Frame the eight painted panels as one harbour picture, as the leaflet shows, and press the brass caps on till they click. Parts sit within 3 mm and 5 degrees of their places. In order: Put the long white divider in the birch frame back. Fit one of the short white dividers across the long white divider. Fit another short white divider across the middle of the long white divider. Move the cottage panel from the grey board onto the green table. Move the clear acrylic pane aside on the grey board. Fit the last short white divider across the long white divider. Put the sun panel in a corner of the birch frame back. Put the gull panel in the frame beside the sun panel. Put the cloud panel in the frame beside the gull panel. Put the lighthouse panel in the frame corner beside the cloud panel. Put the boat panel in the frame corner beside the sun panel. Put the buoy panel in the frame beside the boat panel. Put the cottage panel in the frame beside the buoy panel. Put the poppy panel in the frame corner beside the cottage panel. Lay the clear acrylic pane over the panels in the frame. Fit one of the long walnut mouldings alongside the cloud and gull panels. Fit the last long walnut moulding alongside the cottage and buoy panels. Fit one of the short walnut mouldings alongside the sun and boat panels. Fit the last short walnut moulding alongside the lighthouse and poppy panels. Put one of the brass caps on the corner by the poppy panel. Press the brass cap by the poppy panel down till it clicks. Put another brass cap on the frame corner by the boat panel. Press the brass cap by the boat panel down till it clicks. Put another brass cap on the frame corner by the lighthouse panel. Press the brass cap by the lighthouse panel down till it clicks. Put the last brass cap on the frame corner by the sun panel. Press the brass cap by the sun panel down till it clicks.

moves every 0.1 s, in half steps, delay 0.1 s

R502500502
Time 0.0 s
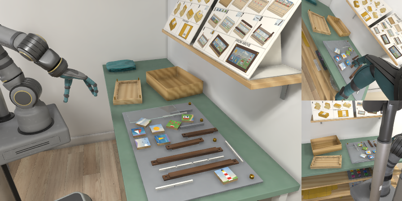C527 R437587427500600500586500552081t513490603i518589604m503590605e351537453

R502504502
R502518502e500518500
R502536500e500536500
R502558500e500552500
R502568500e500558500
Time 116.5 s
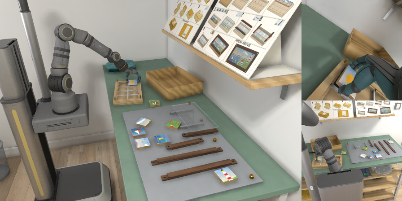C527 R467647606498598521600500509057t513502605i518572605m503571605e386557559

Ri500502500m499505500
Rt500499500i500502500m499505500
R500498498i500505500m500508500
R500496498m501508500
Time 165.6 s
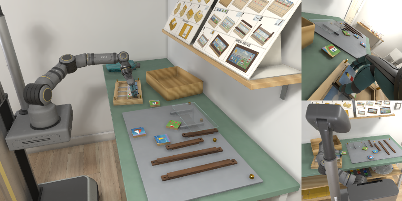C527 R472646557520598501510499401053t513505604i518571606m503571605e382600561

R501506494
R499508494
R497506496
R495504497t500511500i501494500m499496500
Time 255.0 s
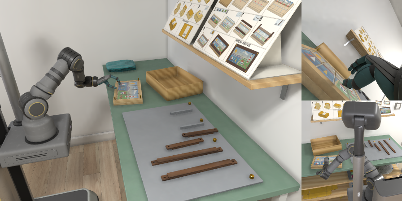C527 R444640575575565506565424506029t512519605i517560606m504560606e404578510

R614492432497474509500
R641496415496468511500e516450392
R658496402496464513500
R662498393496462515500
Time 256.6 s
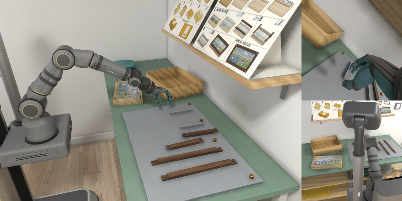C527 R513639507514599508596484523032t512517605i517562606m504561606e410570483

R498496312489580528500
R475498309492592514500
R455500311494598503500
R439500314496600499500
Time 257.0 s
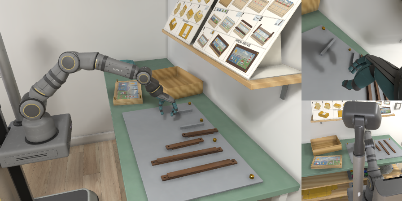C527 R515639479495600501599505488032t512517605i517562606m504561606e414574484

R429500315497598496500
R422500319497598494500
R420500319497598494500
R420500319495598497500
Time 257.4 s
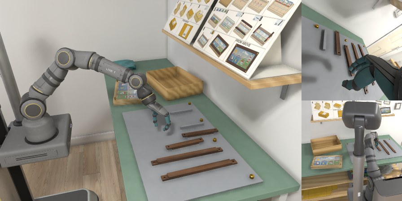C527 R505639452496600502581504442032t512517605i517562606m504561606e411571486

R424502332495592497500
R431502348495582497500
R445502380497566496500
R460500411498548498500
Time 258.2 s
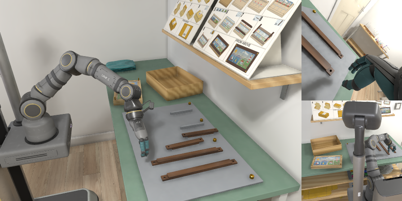C527 R489639416500600500526500403032t512517605i517562606m504561606e416576484

hold
hold
hold
B505500500
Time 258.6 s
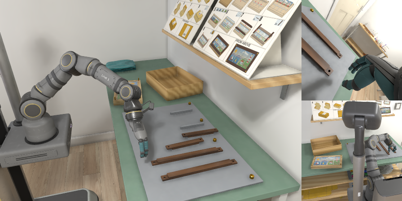C527 R488639415500600500525500403032t512517605i517562606m504561606e416576484

B517500500
B533500500
B547500500
B557500499
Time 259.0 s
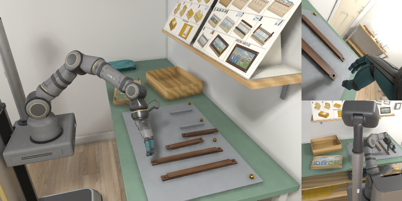C527 R496638417500600500525500403032t512517605i517562606m504561606e422576485

B562500499
B562500499
B557500500
B548500500
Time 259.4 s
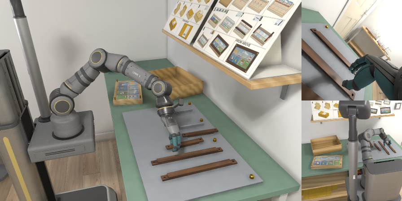C527 R520639423500600500525500403032t512517605i517562606m504561606e445576491

B535500500
B519500500
hold
hold
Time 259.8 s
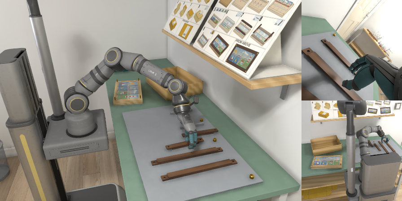C527 R533639426500600500525500403032t512517605i517562606m504561606e460576494

hold
hold
hold
hold
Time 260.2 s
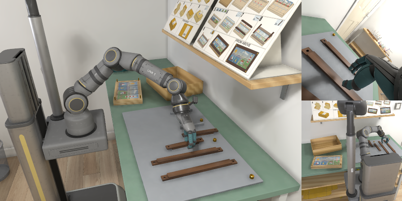C527 R532639425500600500525500403032t512517605i517562606m504561606e460576494

R500508500
R500518500
R500536500
R500550498
R500552498
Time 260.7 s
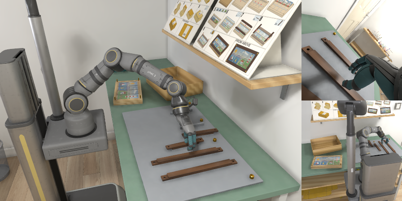C527 R532642426500600500525500403032t512517605i517562606m504561606e460577494

R500544498
R500528500
hold
hold
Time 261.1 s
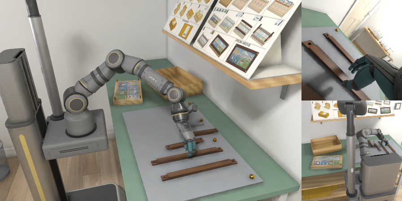C527 R532648425500600500525500403032t512517605i517562606m504561606e462579495

hold
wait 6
R500508500
R500518500
R500526498
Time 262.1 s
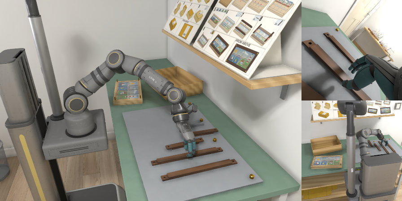C527 R532649425500600500525500403032t512517605i517562606m504561606e462579495

R500528498
R500522498
hold
hold
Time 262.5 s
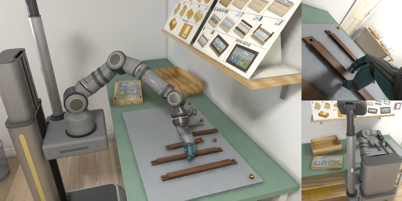C527 R532652425500600500525500403032t512517605i517562606m504561606e463581495

Rt500505500i500496500m500496500
Rt500507500i500494500m500494500
Rt500507500i500493500m500494500
Rt500506500i500493500m500494500
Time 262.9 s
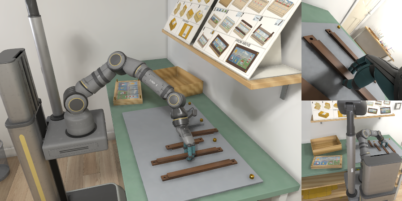C527 R532653425500600500525500403025t512521605i517559606m504558606e463581495

Rt500501500i500493500m500494500
Rt501505499i500497499m500498499
Rt501512496i500494497m500498498
Rt502519493i500492496m500497497
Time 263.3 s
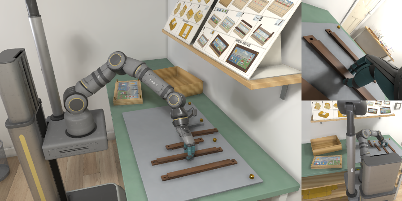C527 R532653425500600500525500403019t512522605i517553606m504553606e463581495

Rt502518494i500490497m500495498
Ri499489497m500494498
hold
Rt501516495i499488496
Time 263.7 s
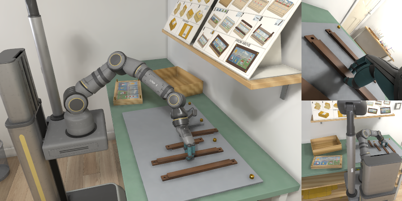C527 R532653425500600500525500403017t513525604i518555606m503555605e463581495

hold
hold
R500486500
R500472500
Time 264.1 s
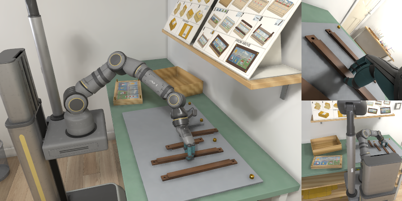C527 R532653425500600500525500403017t513525604i517554605m503555605e463581495

R500442500
R500416500
R498394502
R496386513
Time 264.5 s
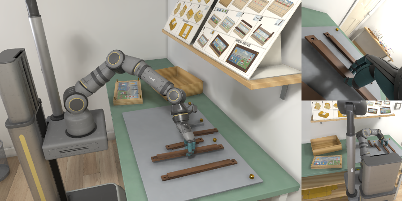C527 R532647425500600500525500403017t513525604i517554605m503555605e462579495

R486406547500490498500
R475432590500478500500
R462462630500466500500
R452482658500458500500
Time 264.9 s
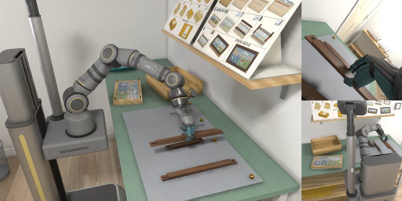C527 R531632430501600500528500404017t513525604i517554605m503555605e455572497

R449494673500454500500
R446500680500452500500
R444502682500452502500e382458522
R444504682500452502500
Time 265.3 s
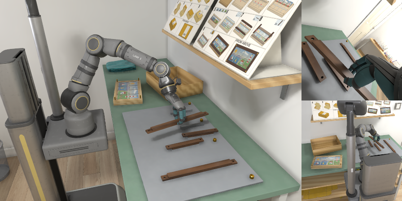C527 R524630455501600499548499412017t513525604i517554605m503555605e438562504

R442504681500452502500
R442502681500452502500
R440500679500452502500
R438500681500452502500
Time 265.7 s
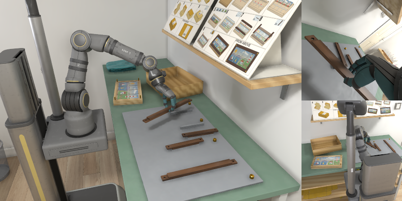C527 R516630482501600499568499427017t513525604i517554605m503555605e422558506

R436500680502452500500
R434500680502452500500
R431500678502452500500
R431500676500454502500
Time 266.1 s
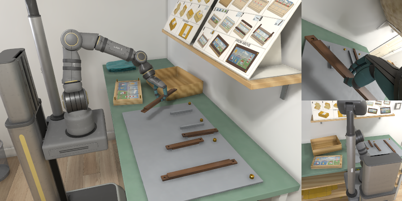C527 R507630508501600500584499446017t513525604i517554605m503555605e411557506

R429500677500454502500
R427498675500454500500
R427498675502452500500
R425498673502452500500
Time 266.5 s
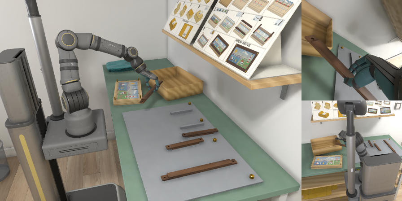C527 R497630535501600500594499467017t513525604i517554605m503555605e404558508

R425500673502452502500t500516495
R426500671500454502500
R430504660500456502500
R439512640500460500500
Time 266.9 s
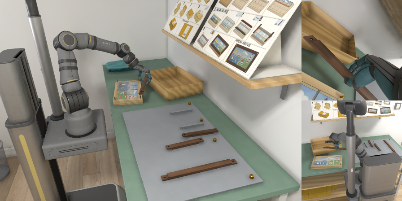C527 R486630561501600500600499491017t512525604i517554605m503555605e402560512

R457534603502470500500
R472554564
R487560533
R496554513
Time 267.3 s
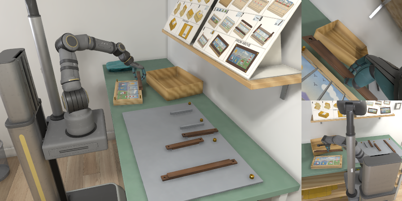C527 R479633580502600500600498508017t511525604i517554605m503555605e401564519

R500536502
hold
R502508498
hold
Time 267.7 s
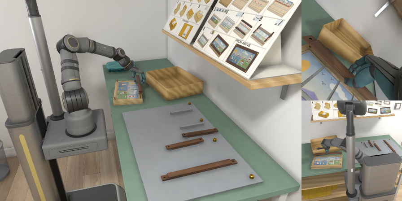C527 R478640581501600501600499510017t511525604i517554605m503555605e401566522

hold
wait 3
Rt502516495m500493497
hold
hold
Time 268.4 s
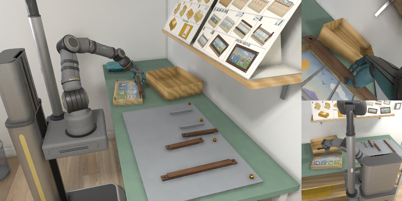C527 R478641581501600501600499510017t511525604i517554605m503555605e401567522

R502500498
R502502498500502500500
R504506497500504500500
R504508497500506500500
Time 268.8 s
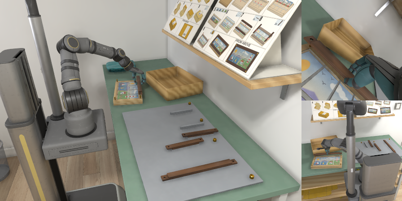C527 R478641581501600501600499509017t512525604i517554605m503554605e401567522

R504510497
R502510498
R502510498
R502510498
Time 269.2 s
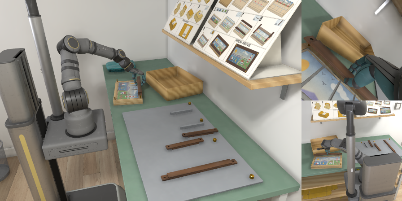C527 R478642581501600501600498507017t512525604i517554605m503554605e400568523

R502508498
hold
hold
hold
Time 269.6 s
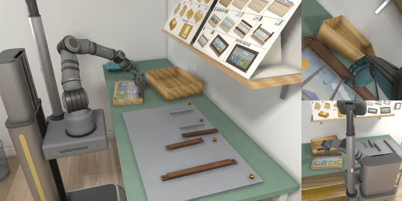C527 R478644581502600501600498507017t512525604i517554605m503554605e400568524

hold
R502502498500500498500
R502504498
R502508500
R502512500502500498500
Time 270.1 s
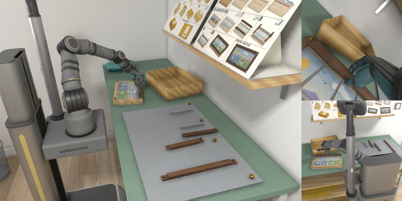C527 R478644581502600501600498507017t512525604i517554605m503554605e400568524

R500514498
R500514498501498496500
R500512498
R504512499
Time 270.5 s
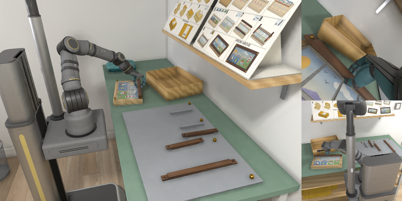C527 R478646581504600501600496507017t512525604i517554605m503554605e399569525

R504510499
hold
hold
hold
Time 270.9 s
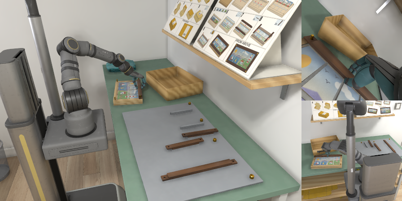C527 R478648581504600501600496508017t512524604i517554605m503554605e399570526

Rt501508498i500494498m500497499
Rt500499500i500499500m500499500
Ri500501500m500501500
Rt500499500i500502500m500502500
Rt500498500i500502500m500503500
Rt500497500i500503500m500503500
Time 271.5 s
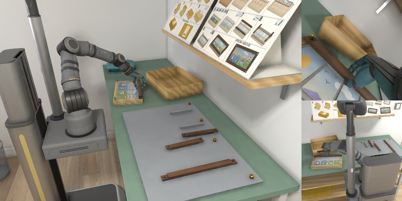C527 R478648581504600501600496508021t512523604i517556605m503556605e399570526

Rt500495500i500504500m500503500
Rt500495500
Rt500495500
hold
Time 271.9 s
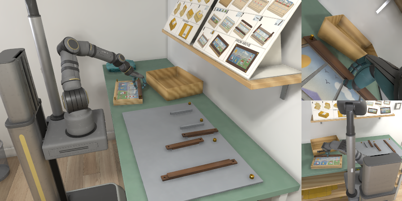C527 R479648581504600501600496508027t512520604i517559605m503559605e399570526

R502494498
R502480498
R506462489500502500500t501496501i500502500m500502500
R515442469500508500500t501499501
R533442433500516500500
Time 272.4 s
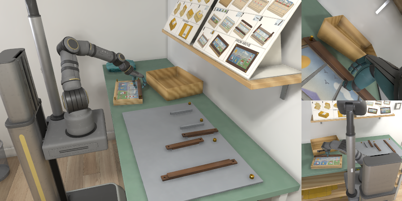C527 R479646581504600501600496508031t512516604i517560605m503560605e399569525

R554456391500526502500t500502500
R572476356500532502500
R583490333500538502500
R589498322500540502500
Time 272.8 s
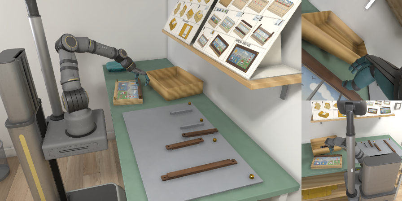C527 R485639569504600501600496497032t512517605i517562605m503561605e400564519

R588500318500542502500
R588502316500542502500
R588500316500542500500
R586500315500542500500
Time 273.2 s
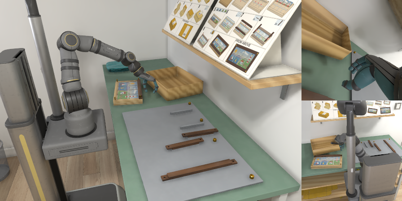C527 R497638542503600501597497477032t512517605i517562605m503561605e405560514

R584500315500542500500m501500500
R579500314500542502500
R577500312498544502500
R575500310500544502500
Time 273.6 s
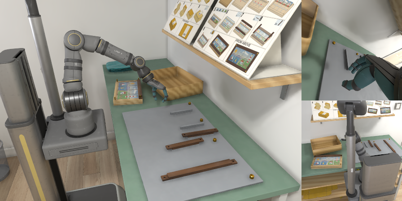C527 R509638515503600501590498457032t512517605i517562605m504561605e413559511

R572498309498544500500
R568500308500544500500
R564500306500544500500
R560500305500544500500
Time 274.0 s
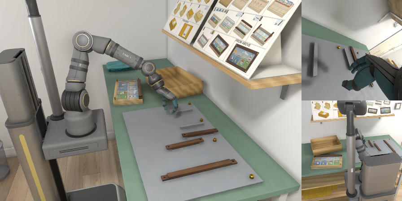C527 R520638487502600500578498438032t512517605i517562605m504561605e426560510

R557500301500544500500
R555500300500544500500
R551500300500544502500
R549500301500546502500
